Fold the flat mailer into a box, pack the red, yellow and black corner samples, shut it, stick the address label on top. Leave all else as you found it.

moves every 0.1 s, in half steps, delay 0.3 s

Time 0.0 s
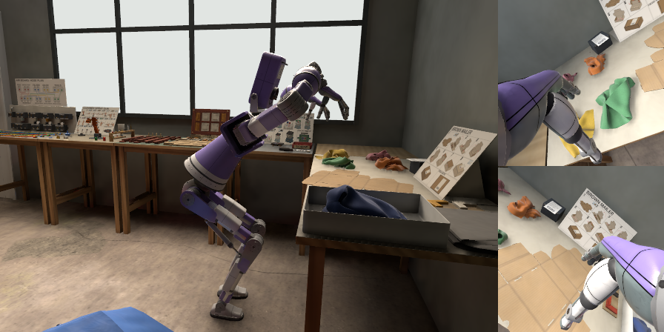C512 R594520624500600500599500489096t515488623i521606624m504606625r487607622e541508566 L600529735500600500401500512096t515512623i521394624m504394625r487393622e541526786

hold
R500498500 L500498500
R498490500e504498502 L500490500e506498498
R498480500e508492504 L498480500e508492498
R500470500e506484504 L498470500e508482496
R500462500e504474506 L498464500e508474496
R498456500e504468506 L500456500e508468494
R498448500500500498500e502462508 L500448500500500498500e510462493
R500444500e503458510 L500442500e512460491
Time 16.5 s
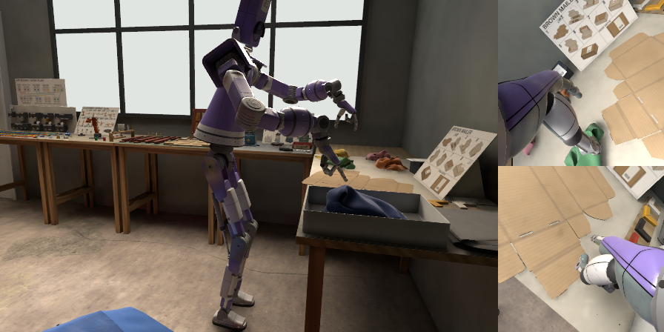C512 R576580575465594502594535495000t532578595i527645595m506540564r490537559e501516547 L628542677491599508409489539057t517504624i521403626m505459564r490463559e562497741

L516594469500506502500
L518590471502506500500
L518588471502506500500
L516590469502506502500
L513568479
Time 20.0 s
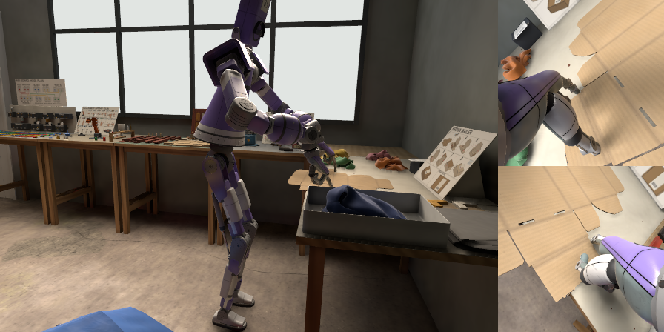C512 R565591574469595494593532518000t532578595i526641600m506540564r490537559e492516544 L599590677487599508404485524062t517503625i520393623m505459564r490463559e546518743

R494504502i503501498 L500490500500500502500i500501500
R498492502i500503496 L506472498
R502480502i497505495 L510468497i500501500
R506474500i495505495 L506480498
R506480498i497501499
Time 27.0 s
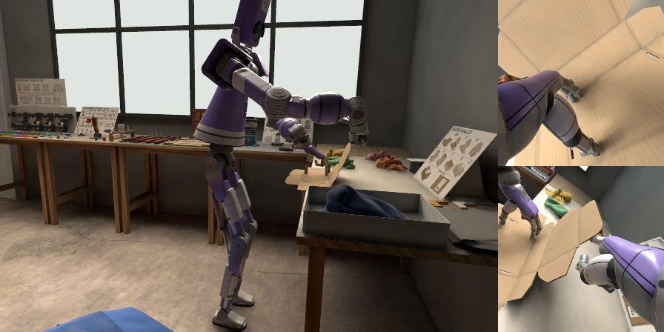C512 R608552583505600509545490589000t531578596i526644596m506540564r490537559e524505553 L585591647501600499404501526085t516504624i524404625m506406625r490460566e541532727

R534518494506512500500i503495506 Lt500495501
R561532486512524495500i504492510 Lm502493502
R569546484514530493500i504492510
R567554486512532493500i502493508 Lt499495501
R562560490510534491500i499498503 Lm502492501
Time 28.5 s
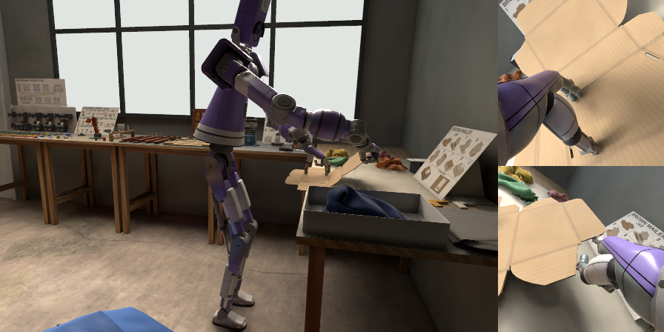C512 R625572582518597517571476566000t531578596i525646594m506540564r490537559e532512567 L585591647501600499404501526085t515503624i524404625m506402625r490460566e541532727

Ri498504494
Ri490501499
Ri486498504
Ri485492510 L503508512t499496501i500498500m502492500
Ri491489514 L508496530
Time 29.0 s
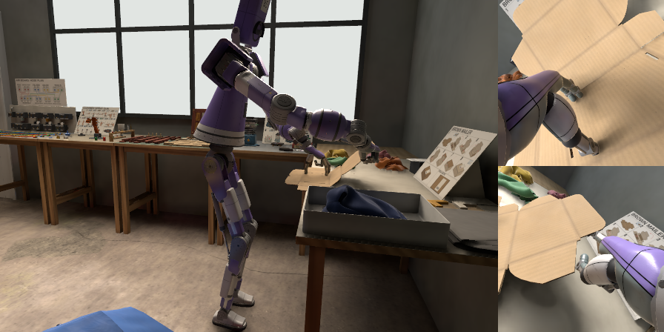C512 R625572582518597517571476566002t531578596i533651586m506540564r490537559e532512567 L585591647502600499404502526085t515503624i524404625m506402625r490460566e541532727

Ri503493508 L517490559t499499501
Ri509499502 L523490587t500502500m499501500
Ri509504496 L526496607t501504500m498506500e493450581
Ri506505494 L528500611t501504499m498506500e491446581
Ri503505494 L530502600e490450567
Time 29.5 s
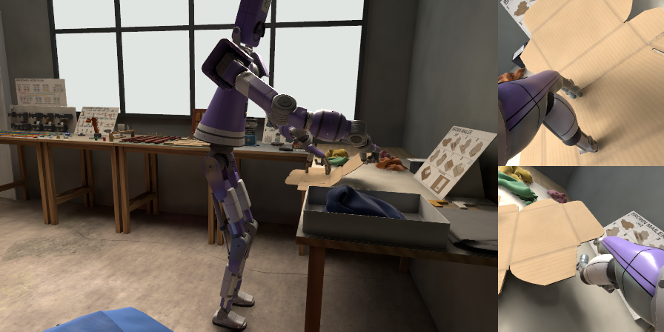C512 R626572582518597517571476566000t531578596i520640601m506540564r490537559e532512567 L587590655501600500404501527087t514500625i524402625m508395625r490460566e540528736

L525508587e489460551
R488478499498490502500i500502498 L519516559m500501500
R468446498494476506500 L510526529
R450426499488466509500e479468447 L502524508
R440430504487462511500i500500499
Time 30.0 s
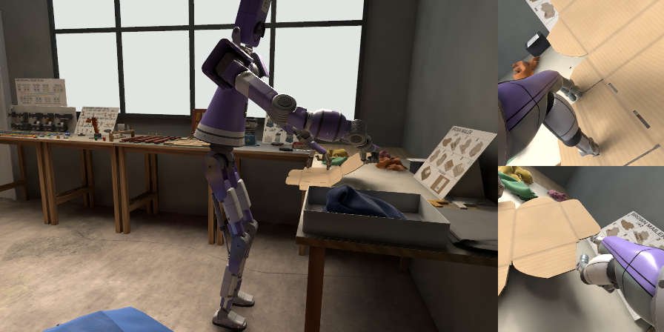C512 R625571582518597517571476567000t531578596i527645595m506540564r490537559e532512566 L594590680500600500404500527088t515504624i524402625m506401625r490460566e538517752

R434438510487462511500i500499501 Lt499498501
R433446514487462511500i500498502 Lt498498501
R427452516486462509500t500500499 Lt498497501
R421456521486460509500t500499498i501498502 Lm500500502
R409472525484462509500t500499500i502499502 Lt501496501
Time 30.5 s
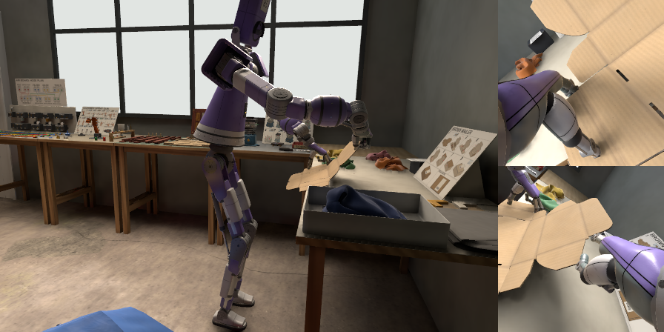C512 R611555583507599510549488586000t531579596i526644596m506540564r490537559e526505554 L596592682502600499404502527090t515507624i524402625m507402624r490460566e537517752

R400488530484462507500i502500501e456490463
R394512532486466505500i502501499e448498463 Lm499500502
R394528532490472505500i501504495e444504469
R396544532492480504500t500501500i500505493 Lt501496500
R398554532490490503500 Lr499499500
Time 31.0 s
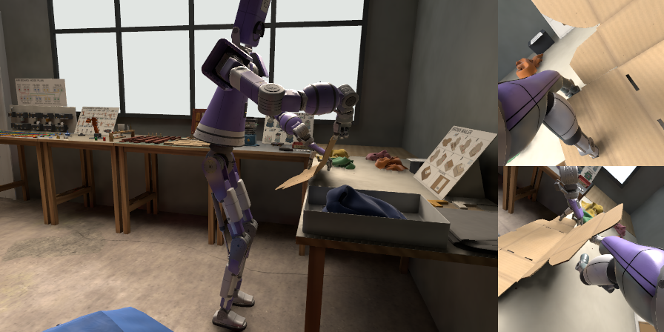C512 R588547588501600497519503598000t531578595i528643598m506540564r490537559e515502545 L595592682502600499404503527089t514506624i524402625m507402625r490460566e537517752

R403568528490500503500i499504494 Lt501497500
R415572521492510502500i499502497 Lt501499500
R437558516494510502500i500500499 Lr501500500
R470528508 Lt500501500
Ri500501499 Lt499502500
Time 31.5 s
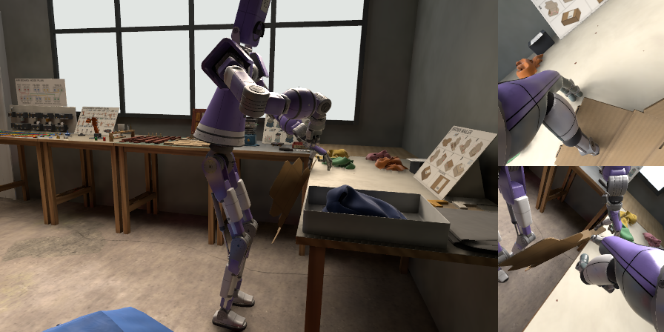C512 R563560595500599488509512599000t531579595i527646593m506540564r490537559e500506540 L595592682503600499404503527087t516503624i524402625m506402625r489459566e537517752

Lm500499501
R524482495504496500500i500501498
R555450489506492500500i500499501
R581432481508490500500i500498502
R595432478510494499500 Lm500499502
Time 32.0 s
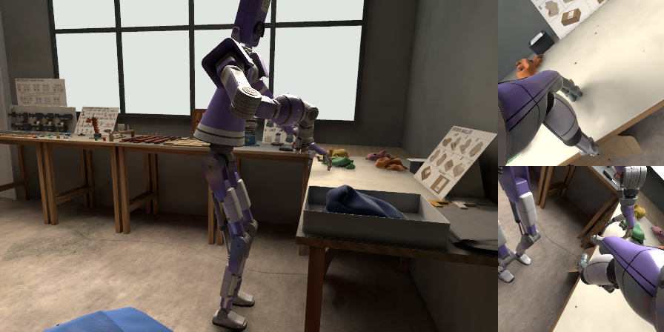C512 R556566597499599486512514598000t531579595i527646594m506540564r490537559e497506539 L596592682503600499404503527088t515504624i524402625m506402625r490459566e537517752

R599442474510504499500
R603448472510516499500
R604466466510526499500e555486523 Lm499498501
R604486460512532497500
R589504447514534495500 Lm499498501
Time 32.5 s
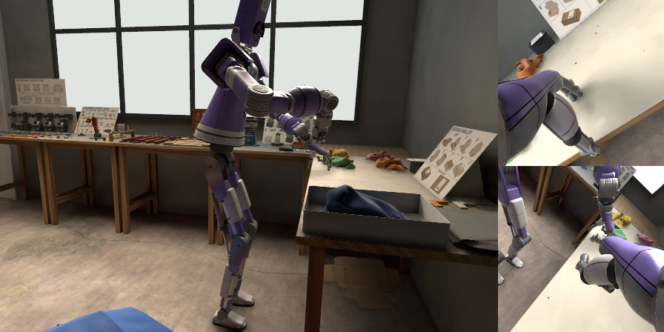C512 R578551591500600494510506599000t531579595i527644597m506540564r490537559e513504544 L596592682503600499404503527088t515505624i524402625m507402626r490459566e537517752

R572516428514534495500
R543520409510526495500 Lm500497501
R514516397506516496500
R499510414502510498500
R497506456
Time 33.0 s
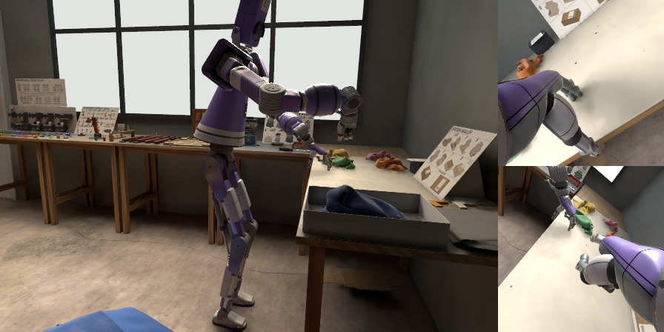C512 R600549578501600506536494593000t531579595i527644597m506540564r490537559e521503549 L595592682503600499404503527088t515505624i524402625m506402625r490459566e537517752

hold
hold
hold
Lm499497501
R492502500498502500500 L496510502
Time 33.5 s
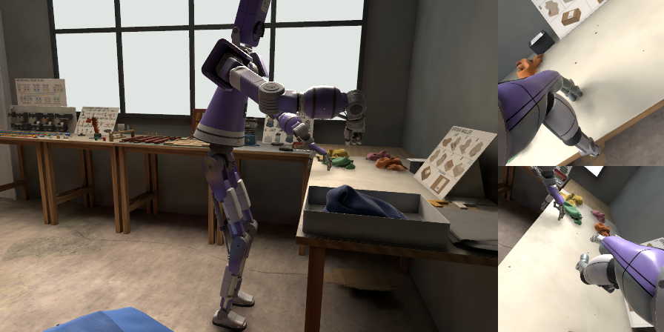C512 R600550565503600508542491591000t531579595i527644597m506540564r490537559e520502548 L595592682503600499404503527088t515505624i524402625m507402625r490459566e537517752

R456502505492510502500 L496490502
R416502509486518507500e400494442 L494468504
R391502514486522509500e382480439 L488448505m499500500
R387504515488524509500e387468449 L475442512502500504500m500502499
R389506515488524509500 L454452537502502506500m501503499
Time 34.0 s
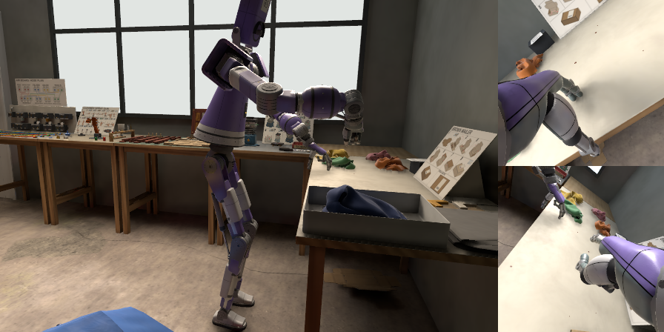C512 R595551565502600504546496589000t531579595i527644597m506540564r490537559e509502541 L595591683501600499404501527089t515505624i524402625m506399626r490459566e537516753

R391510514490526509500 L435466560503504510500
R391510514492526508500 L424476575503504512500
R392512510494526506500 L424484577503504512500
R392522502494528508500 L427492582505504512500
R393530492494528508500 L431498586505506512500
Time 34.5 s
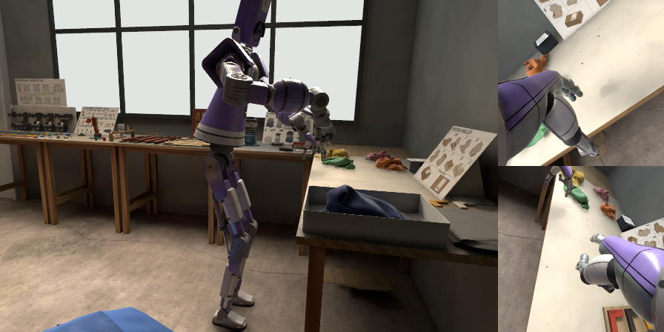C512 R566552568495600493564509576000t531579595i527644597m506540564r490537559e483491531 L584578691497600501404497528088t515505624i524402625m506402625r490459566e532502765

R397538484494528508500 L435508592505506512500
R403544478496528506500 L439516594503506512500
R406550473496528506500 L443524593503506512500
R410554467498526506500 L449532593505508512500
R414558463498526504500 L455540593505508512500
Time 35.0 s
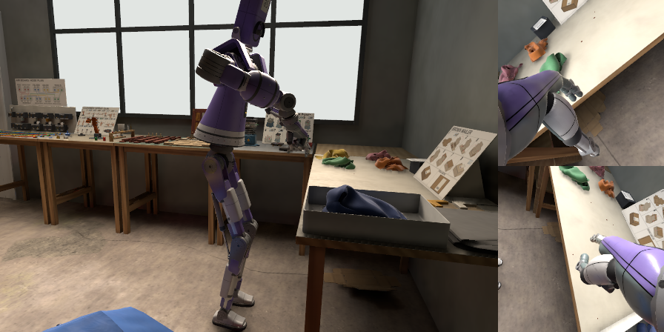C512 R539559567487599489580517558000t531579595i527644597m506540564r490537559e466472529 L566578714488599505406487532088t515505624i524402625m507402625r490459566e523480775

R424554464498526504500 L463540584505508512500
R451534479 L477526553
hold
hold
hold
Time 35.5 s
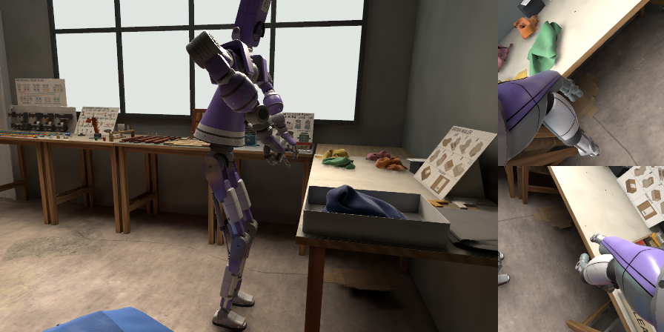C512 R517572559481598492590521537000t531579595i527644597m506540564r490537559e461463531 L554586736479597509410477538088t515505624i524402625m507402625r490459566e520471776

hold
hold
R498500502
hold
hold
hold
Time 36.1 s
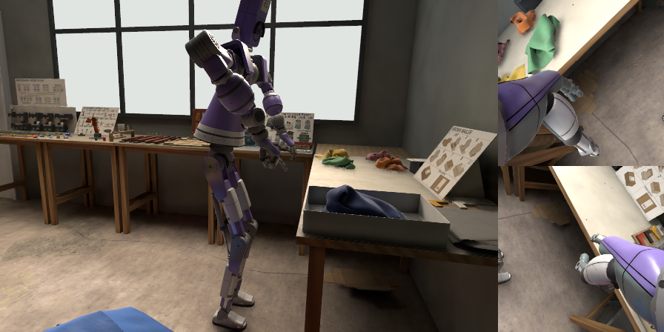C512 R516572558481598491590521537000t531579595i527644597m506540564r490537559e461463531 L554586737478597510410476538088t515505624i524402625m507402625r490459566e520471776

B500501502
B500502507
B500504514
B500506521
B500509529
B500511536
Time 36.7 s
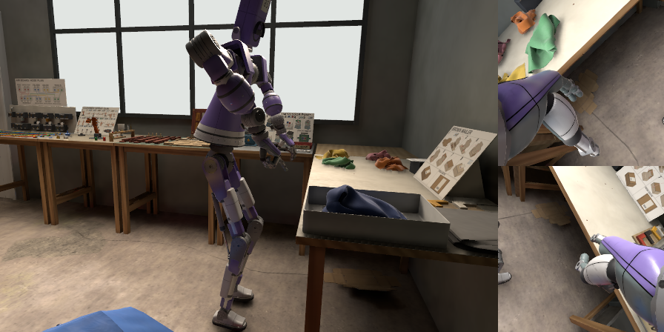C512 R517572559481598491590521538000t531579595i527644597m506540564r490537559e464463531 L553586738478597509410476537088t515505624i524402625m507402625r490459566e518471778

B500513543
B500515549
B499517556
B499519562
B499520565
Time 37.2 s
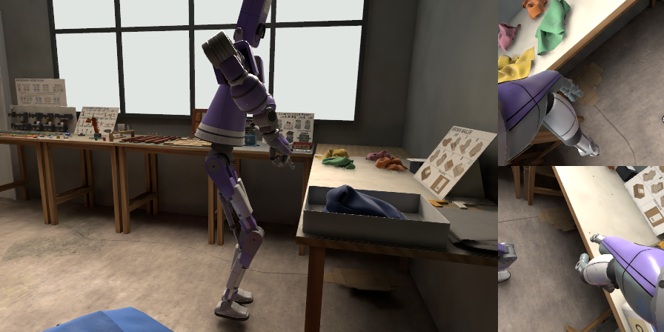C512 R529572569482598489585521549000t531579595i527644597m506540564r490537559e481463535 L544586751477597507406476526088t515505624i524402625m507402625r490459566e503471787

B499521570
B499522574
B499523578
B499524582
B499525585
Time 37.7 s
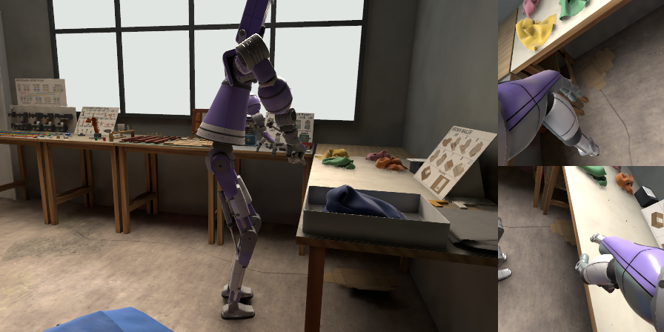C512 R549572592485598485571521567000t531579595i527644597m506540564r490537559e511463548 L521586772476597501403476503088t515505624i524402625m507402625r490459566e472471797

B498526586
B498527588
B498527589
B499526589
B499526590
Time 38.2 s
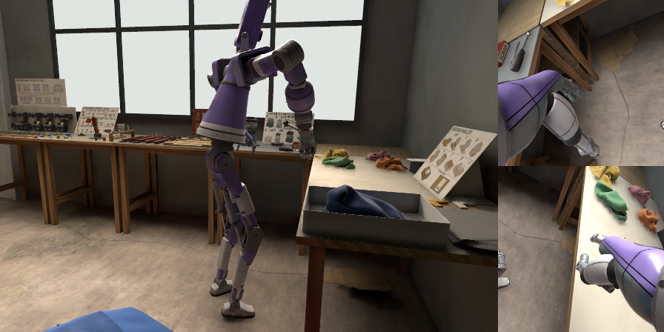C512 R566572626490598481548521585000t531579595i527644597m506540564r490537559e543463574 L486586790477597494406476474088t515505624i524402625m507402625r490459566e431471800

B499527590
B498526585
B498525583
B498524582
B499524579
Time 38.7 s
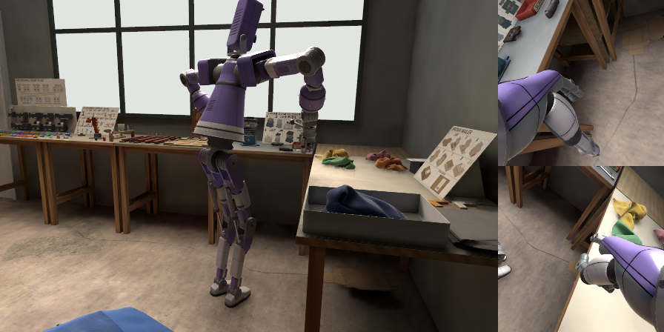C512 R572572667496598479519521596000t531579595i527644597m506540564r490537559e567463610 L445586798480597487419476446088t515505624i524402625m507402625r490459566e390471789

B499522574
B499521572
B499519565
L500500498 B500518560
B500516554
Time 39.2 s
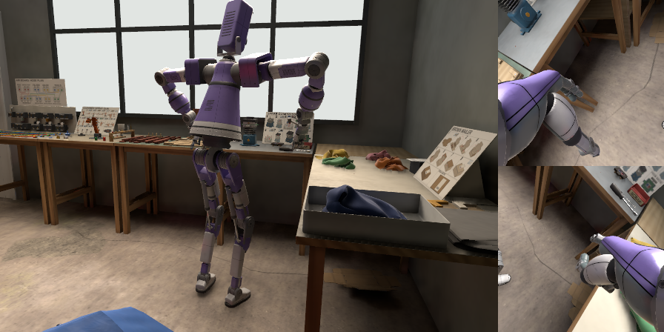C512 R567572703502598479491521597000t531579595i527644597m506540564r490537559e578463646 L407586792485597482437476426088t515505624i524402625m507402625r490459566e358471770

B500515549
B500513541
B500511534
B500508527
B500506521
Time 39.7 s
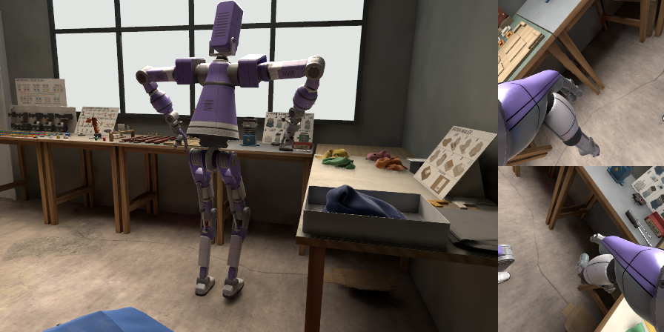C512 R557572727507598480472521594000t531579595i527644597m506540564r490537559e579463671 L383587783488597479453476415088t515505624i524402625m507402625r490459566e339471752

B500504514
hold
hold
hold
hold
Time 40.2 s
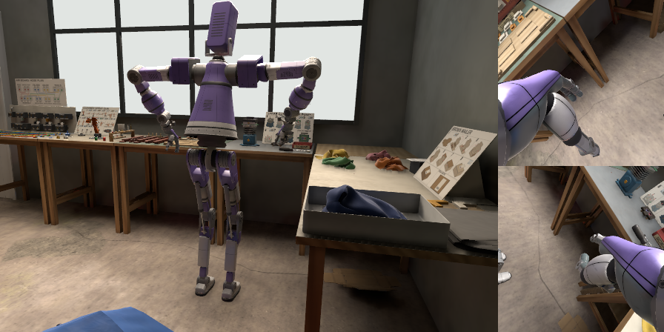C512 R551572735508598480465521591000t531579595i527644597m506540564r490537559e578463680 L374587778490597479460476411088t515505624i524402625m507402625r490459566e334471745

hold
hold
R500518500494486494500t493466524i499466524m499501531r500502506 L514536503498504502500
R502538500489472489500t486443529i497434529m500527559 L531572508494510502500
R500550500485464487500t489449522i498446522m501531551 L541592510492512502500
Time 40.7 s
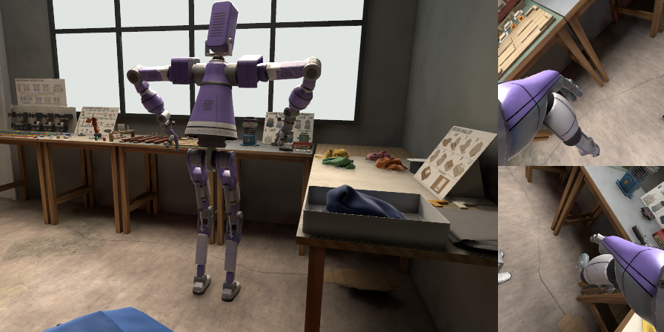C512 R551572735508598480465521591000t531579595i527644597m506540564r490537559e578463680 L374586778490597479460476411088t515505624i524402625m507402625r490459566e334471745

R502548502485464487500t490470507i498468505m501531526r500501503 L537588512494512504500
R502548500485464485500i499487500m501515507 L537590508494512504500
R502548500487464485500t496496500 L537590508494514504500
R502548500487466485500t499498500 L539590510494514504500
R502550500485464487500m500501500 L537584510494512504500
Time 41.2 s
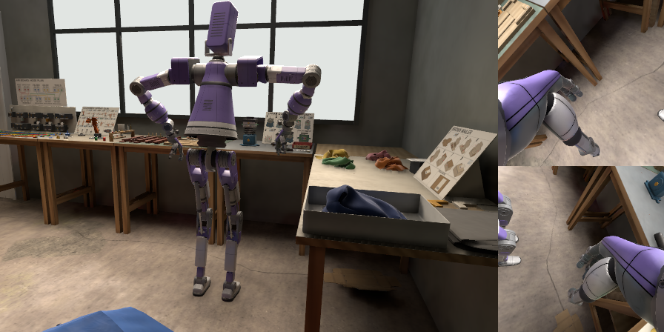C512 R552582735523594474446534577038t517522624i524579626m506570624r490540566e579477684 L381605779486596475454471416088t515505624i524402625m507402625r490459566e339495747

R502552500485464487500 L522554507
R502552498485464485500
R502552498487466485500
R500554498487464485500 L500500500
R502554498487464485500
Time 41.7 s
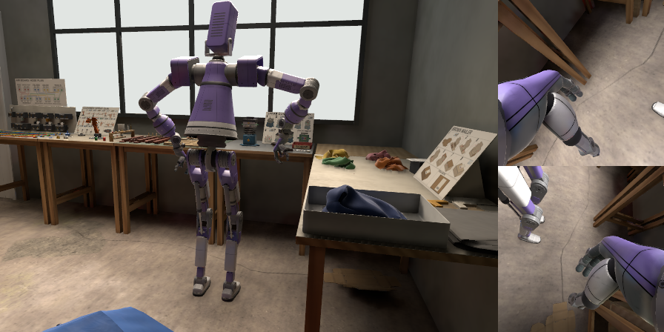C512 R554595735542587473431550552040t515519624i524575626m506574626r490540566e577493689 L389624781481594472447466422088t515505624i524402625m507402625r490459566e347510751

R502554498485464485500
R502554496485466487500
R502554496487466487500
R504552496487466485500
R502552496487464485500
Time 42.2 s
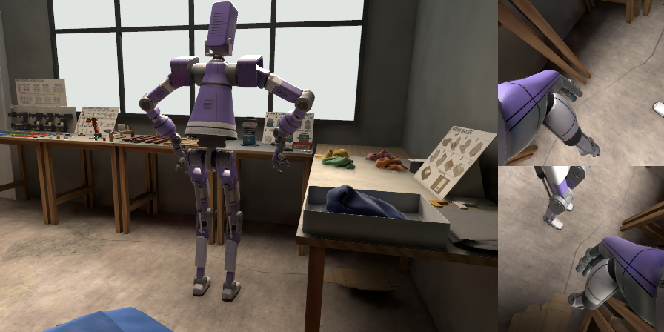C512 R555608734561577479426564522040t515519624i524575626m506575626r490540566e572508696 L389624781481594472447466422088t515505624i524402625m507402625r490459566e347510751

R502552498485464487500
R502552496485464487500e470540532
R502550496487464487500
R504548496487466485500
R504548496487466485500
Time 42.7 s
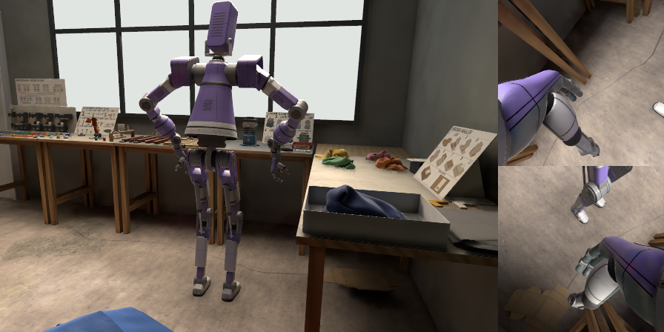C512 R556622734574567492433574491040t515519624i524575626m506575626r490540566e564519703 L389624781481594472447466422088t515505624i524402625m507402625r490459566e347510751

R502550496485464487500
R504548496485464487500
R504544496487466487500
R502528498492478492500
R500510498
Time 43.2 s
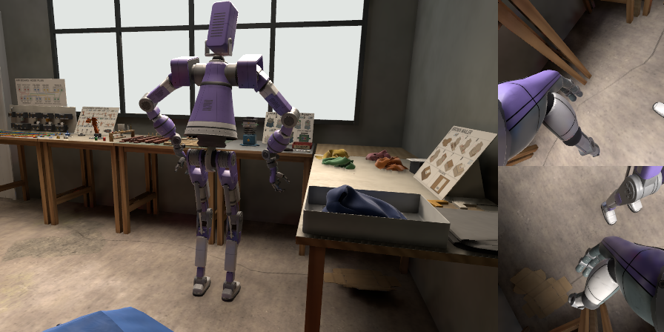C512 R558634733582557509450578462040t515519624i524575626m506575626r490540566e554529709 L389624781481594472447466422088t515505624i524402625m507402625r490459566e347510751

hold
hold
hold
hold
hold
R502500500
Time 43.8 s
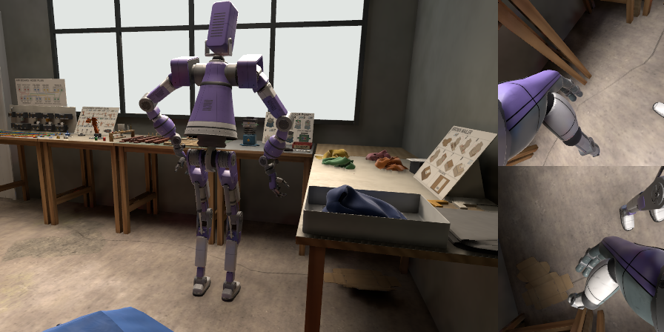C512 R558639733583554517459578453040t515519624i524575626m506575626r490540566e550532710 L389624781481594472447466422088t515505624i524402625m507402625r490459566e347510751

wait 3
R500502498 L500502498
R498508496 L500508496498502500500
R498516494498500500500e500516498 L498516494e500512504
R498522492e506526498 L498522494498500500500e496520504
R498530492e510534497 L500530492e494530502
R500532500500500500500e512538499 L500532500e494534502
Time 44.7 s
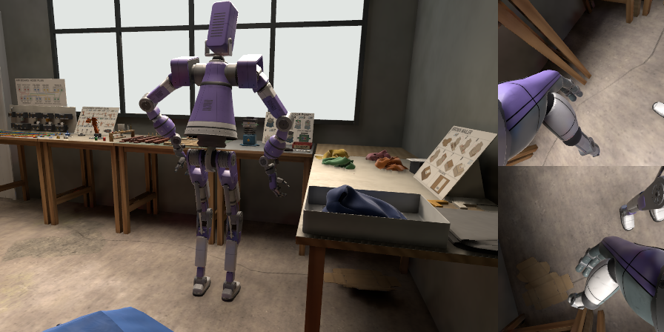C512 R558640733583553517459578453040t515519624i524575626m506575626r490540566e550533710 L389625781480594471447465423088t515505624i524402625m507402625r490459566e348511751

R500540500e510544501 L500540500500500500500e494542502
R500546500e510548501 L498546500e496546500
R500550500e504552502 L500550500e498550500
R500554500e500554500 L500554500e500554500
R500550504e502552500 L502550502e500550500
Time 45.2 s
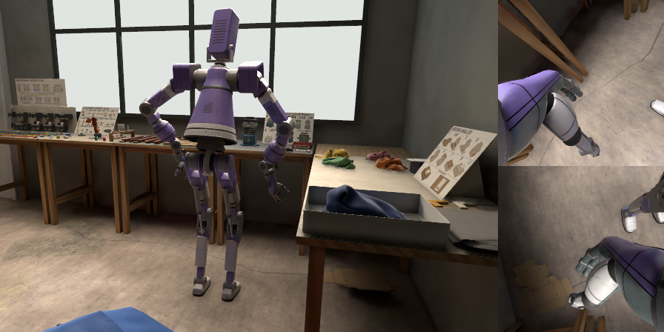C512 R558649731583554515459577451040t515519624i524575626m506575626r490540566e552544710 L388634779480593470447464423088t515505624i524402625m507402625r490459566e347521752

R500544502e506548500 L500544502e498546500
R502538502e508544500 L500540502e496542500
R502542500e506544500 L500542500e498544500
R500540502e506544500 L500540500e498542500
R500540502e504544498 L500540502e498542500
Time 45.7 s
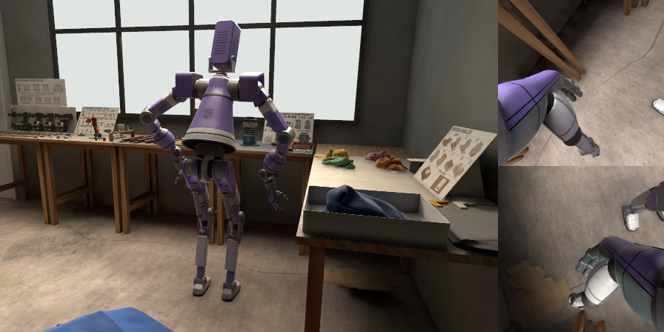C512 R558661731583554515459577452040t515519624i524575626m506575626r490540566e553556710 L388646779480593470447464423088t515505624i524402625m507402625r490459566e347533752

R500542502e502544498 L500542502e500544500
R500542502e502544500 L500542504e500542500
R500540502e504544500 L500540502e498542500
R500542502e502544500 L500542502502500500500e500544498
R500544502e500544500 L502544500e500544498
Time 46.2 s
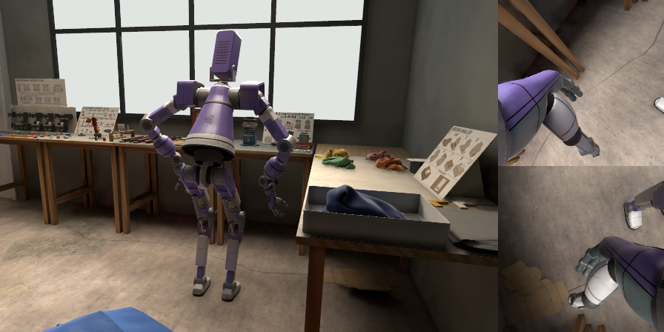C512 R558672731583554516459577452040t515519624i524575626m506575626r490540566e554568710 L388657780480593470447464423088t515505624i524402625m507402625r490459566e346544752

R500542502502500500500e500542500 L502542502e500542498
R500540500e500540498 L500540502e500540500
R502540500e500540500 L500540500e500540498
R500542500e498542500 L500542502e500542498
R500544502e496544500 L500544502e502544498
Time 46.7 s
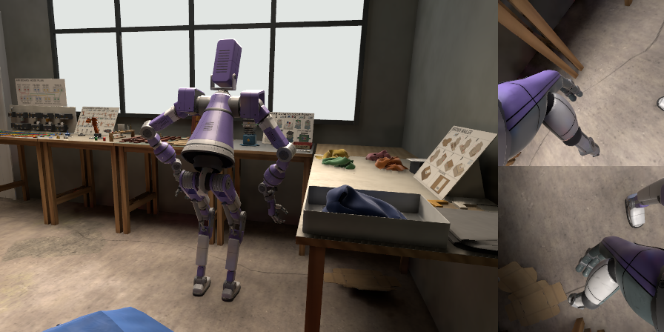C512 R558683732583554516459578452040t515519624i524575626m506575626r490540566e554579710 L389668780480594471447465423088t515505624i524402625m507402625r490459566e346555752

R500546502e496544500 L500546500e502544500
R500542500e498542502 L500542500e502542500
R500540500e500540502 L500540500e500540498
R500542500e500542500 L500542500e500542498
R500544502e498544500 L500544500e502544500
